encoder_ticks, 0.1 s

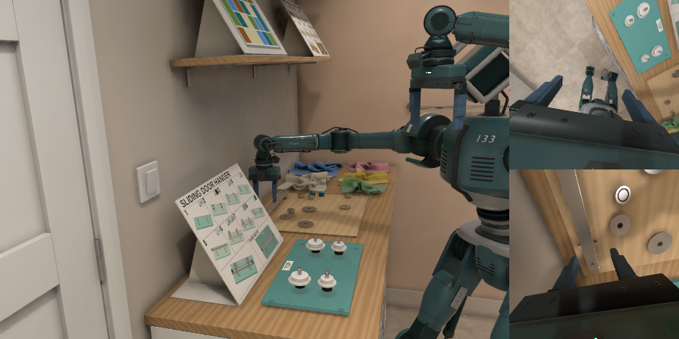R joints 77 66 -70 60 -98 94 -55, 488 -559 91, 1 1 -100, -74 67 0, 58. L joints 156 25 -123 83 -35 102 -135, 389 148 434, 0 0 -100, 0 -100 0, 110. Torso joints 382. Base. Camera 1125 869 570, -38 -90 -23, -92 40 -5
2919,2799,1253,2733,932,3112,1424,58,3822,2337,645,2993,1654,3205,517,110,382,0,0,2048

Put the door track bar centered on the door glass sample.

2907,2821,1254,2725,938,3101,1395,58,3822,2337,645,2993,1654,3205,517,110,382,0,0,2048
